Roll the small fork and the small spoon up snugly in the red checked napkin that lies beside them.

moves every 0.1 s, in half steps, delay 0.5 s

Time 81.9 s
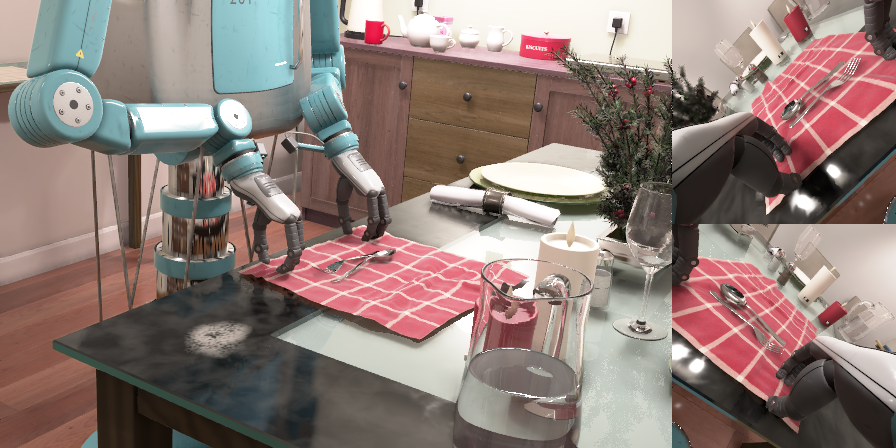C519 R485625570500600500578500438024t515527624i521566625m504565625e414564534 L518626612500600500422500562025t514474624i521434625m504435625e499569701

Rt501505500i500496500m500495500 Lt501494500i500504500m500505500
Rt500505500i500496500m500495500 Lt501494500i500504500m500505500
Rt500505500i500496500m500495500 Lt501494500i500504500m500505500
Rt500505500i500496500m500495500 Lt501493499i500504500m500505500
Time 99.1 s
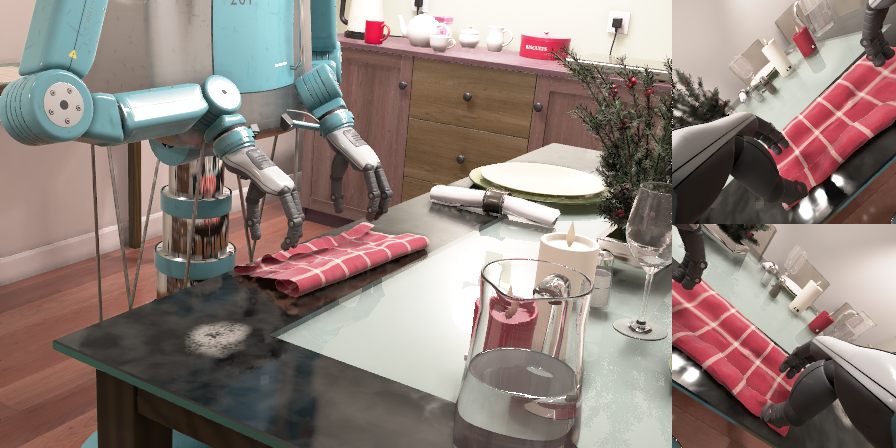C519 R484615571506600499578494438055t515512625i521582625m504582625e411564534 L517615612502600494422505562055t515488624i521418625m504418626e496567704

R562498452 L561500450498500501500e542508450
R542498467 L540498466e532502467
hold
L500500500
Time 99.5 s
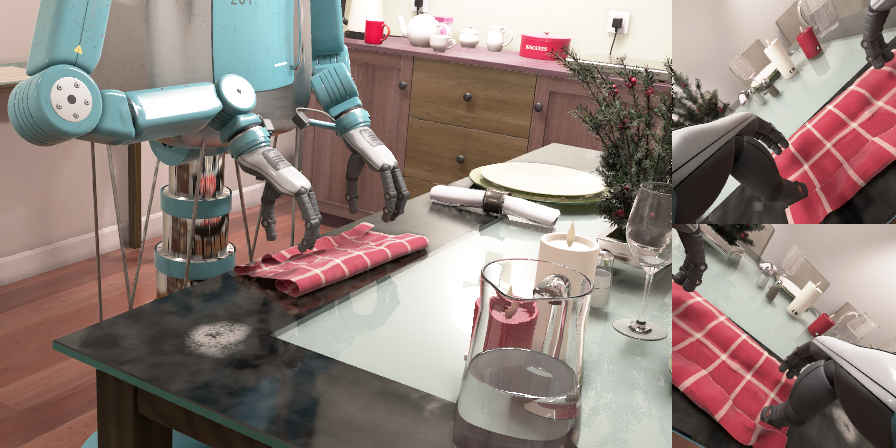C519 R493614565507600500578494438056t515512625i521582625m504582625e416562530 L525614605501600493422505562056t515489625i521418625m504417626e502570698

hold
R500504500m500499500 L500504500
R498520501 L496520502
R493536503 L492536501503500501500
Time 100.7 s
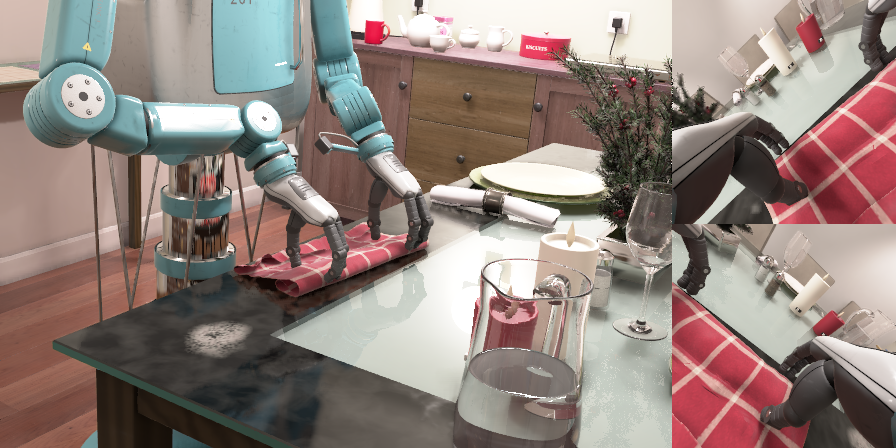C519 R500624559506600501579496438056t515511624i521582625m504582625e419562530 L532624598500600494422504562056t515489625i521418625m504417626e505571690

Rt500504500i500495500m500495500 Lt500496500i500505500m500506500
Rt500504500i500495500m500495500 Lt500496500i500505500m500506500
Rt500504500i500495500m500495500 Lt500496500i500505500m500506500
Rt500505500i500495500m500495500 Lt500496500i500505500m500506500
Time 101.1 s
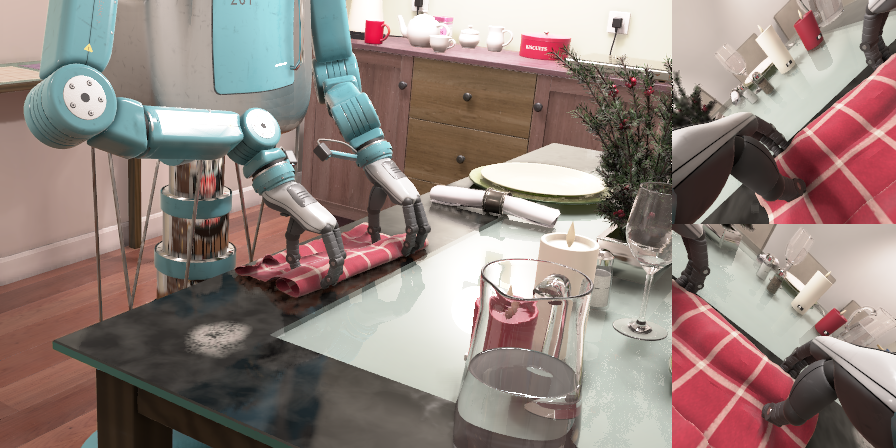C519 R500625559507600501579496438046t515516625i521577625m504576625e420562530 L532625598500600494422504562045t515483625i521423626m504423626e505572690

Rt500505500i500495500m500495500 Lt500495500i500506500m500506500
Rt500505500i500495500m500495500 Lt500495500i500506500m500506500
Rt500505500i500494500m500495500 Lt500495500i500506500m500506500
Rt500505500i500494500m500494500 Lt500495500i500506500m500506500
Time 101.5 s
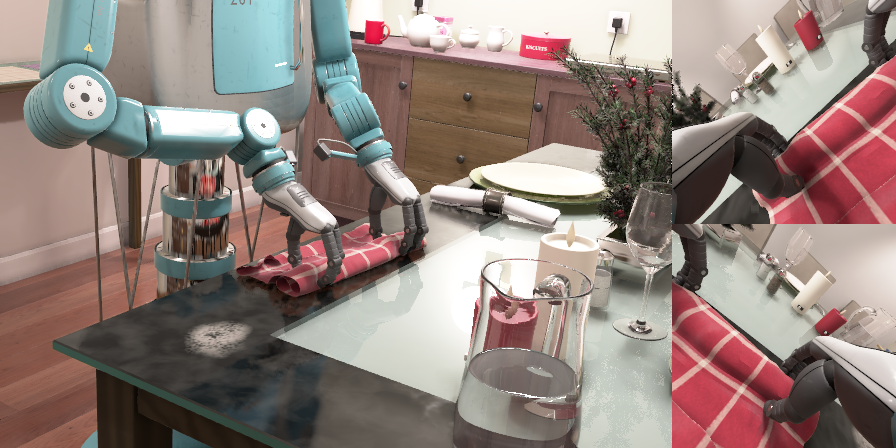C519 R500625559506600501579496438036t515520625i521571626m504570625e420562530 L532625598500600494422504562034t515479625i521429626m504431626e505572690

Rt500505500i500494500m500494500 Lt500495500i500506500m500506500
Rt500505500i500494500m500494500 Lt500495500i500506500m500506500
Rt500505500i500494500m500494500 Lt499494500i500506500m500506500
Rt500506500i500494500m500494500 Lt499494499i500506499m500507499
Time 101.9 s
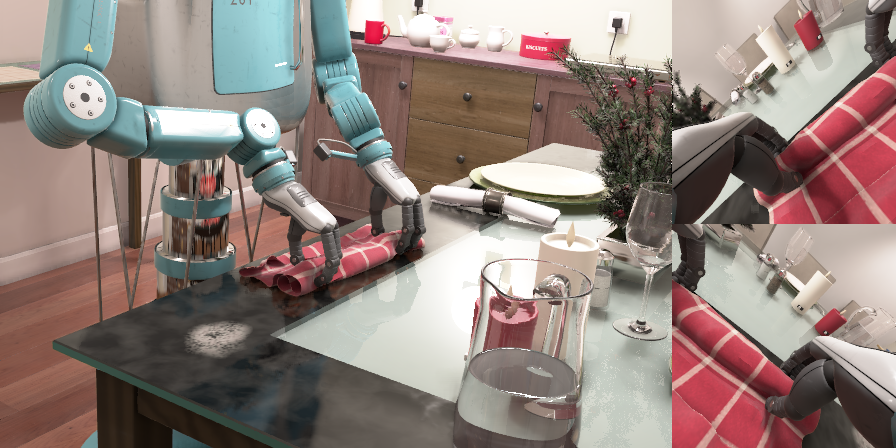C519 R500625559506600501579496438024t515526625i521565626m504564626e420562530 L532625598500600494422504562021t516474625i521436626m504438626e505572690

Rt500506500i500493500m500494500 Lt500494499i500507499m500507499
Rt500506499i500493499m500494499 Lt500494499i500506499m500506499
Rt499506499i500492498m500494499 Lt500495500i500505500m500505500
Rt499506499m500494499 Lt500496500i500505499
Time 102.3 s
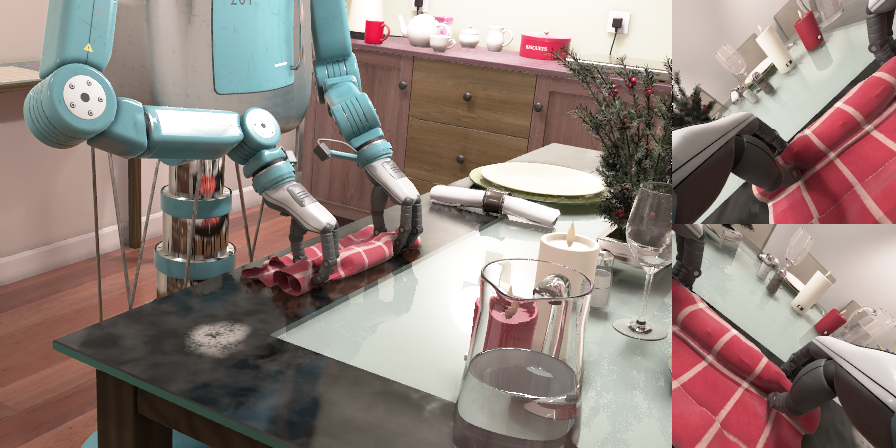C519 R500625559506600501579496438013t515531625i521559626m504558626e420562530 L532625598500600494422504562011t516469625i521442626m504444626e505572690

Rt499506500 Lt500499499i499506498
Rt500506498i499496499m500499499 Lt500492498m500504498
R499502498t500511496i499493497m500497498 Lt500487496i499506498m500505497
Rt500512496i499491497m500496498 Li499506498
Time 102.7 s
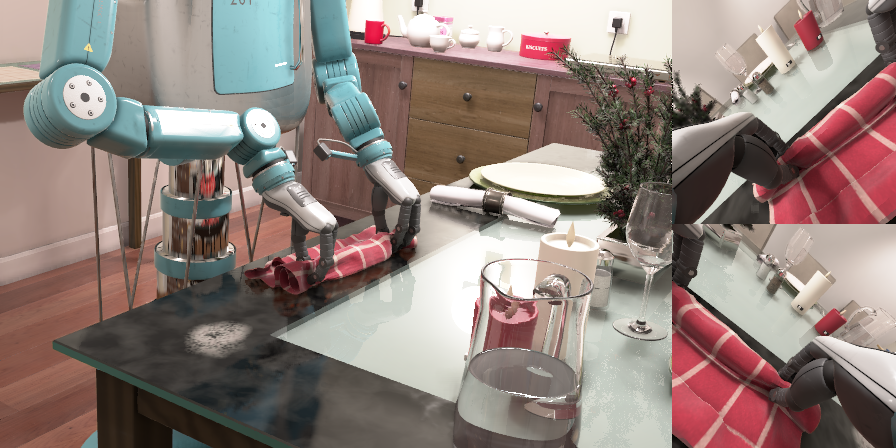C519 R500625559507600501579495438001t516536625i521552626m504551626e420562530 L532625598500600494422504562001t515465625i522447626m504450626e505572690

hold
Lm501504498
hold
hold
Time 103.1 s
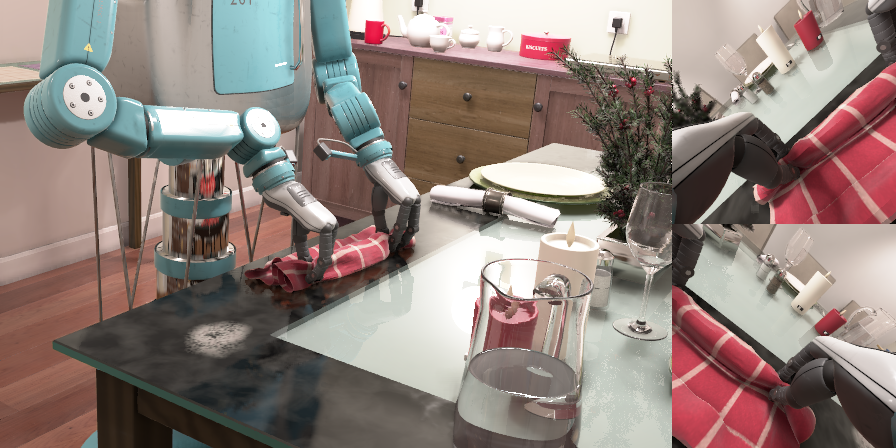C519 R500625559507600501579495438000t516536625i522551626m504549626e420562530 L532625598500600494422504562000t516466625i521450625m504452626e505572690

hold
hold
hold
hold
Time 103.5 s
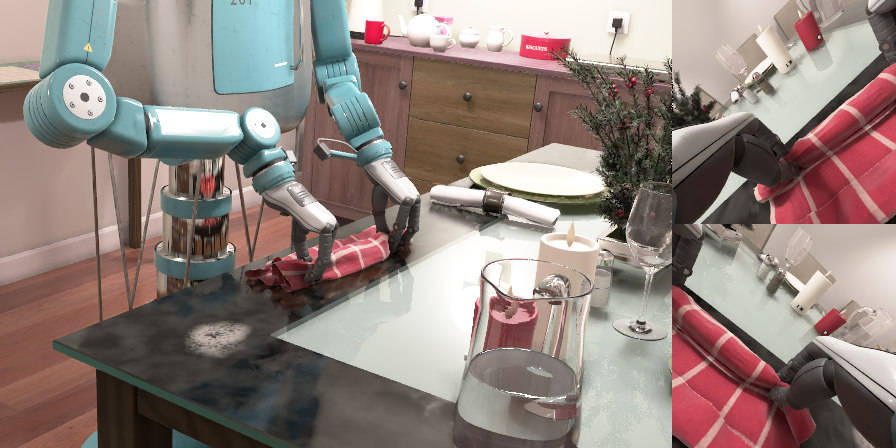C519 R500625559507600501579496438000t516536625i522550626m503548625e420562530 L532625598500600494422504562000t516465625i521449626m504452626e505572690

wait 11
R500500500501500502500
R503492497502500504500 L504492498503500503500
R507480495505500507500 L507480495505500507500
R511466491508500509500m501497499 L511464491508500509500
R515454489510500513500 L515456489510500513500
R518448486511500515500 L520448485511500515500
R522448484513500516500 L521448482513500516500
R526450480513500516500 L526450478513500516500
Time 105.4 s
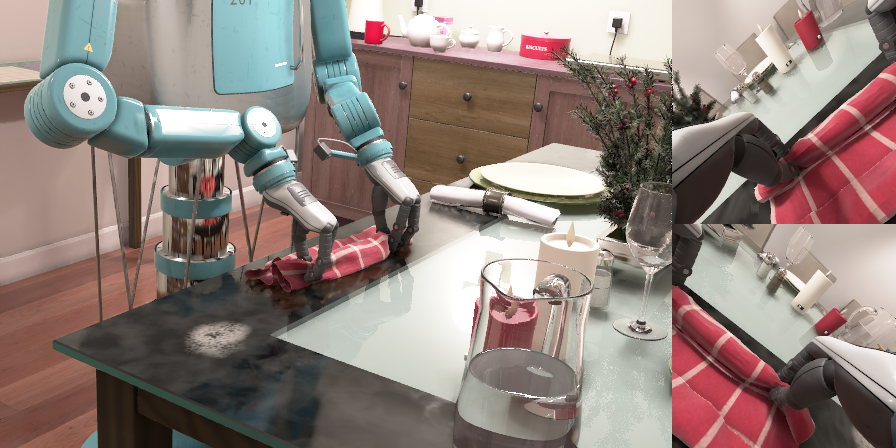C519 R500624558505600502579497438000t516536625i522550626m503548625e420562530 L532624598499600495422503562000t516464625i521449626m504452626e506572689

R531452476511500515500e543474477 L531452476513500514500
R539454468511500515500 L538454471513500514500
R545454463511500515500 L546454465511500515500e551478430
R552452458513500514500 L552452458512500517500e555472424
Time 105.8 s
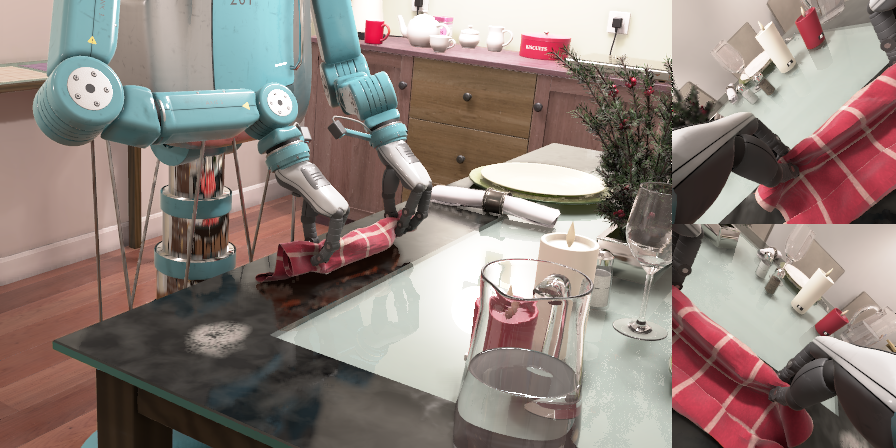C519 R503614556495599509578510438000t516536625i522550626m504547625e426559525 L535614596489599502422490562000t516464625i521449626m504452626e513571681

R554454458513500514500 L554454458513500514500
R537470474508500509500 L534470472508500508500
R513488490
L501498502500500500500
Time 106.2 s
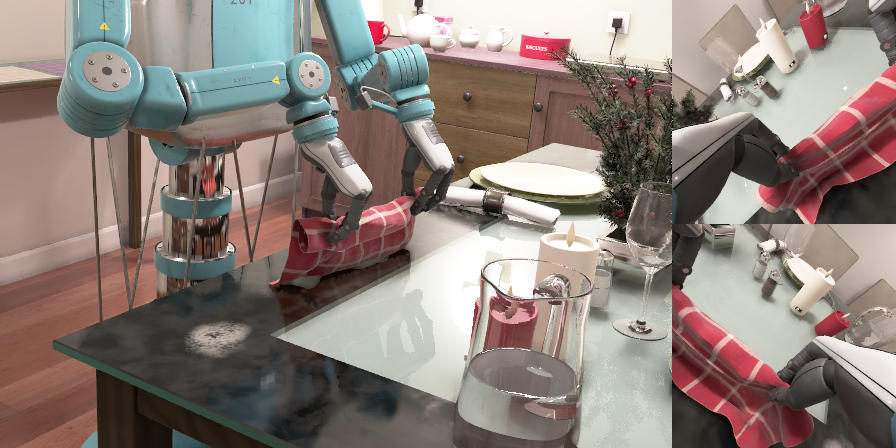C519 R510604551484597518576524440000t516536625i522550626m504547626e435553521 L542604591479597511424476560000t516464625i521449626m504452626e522569668

hold
hold
L500502500
hold
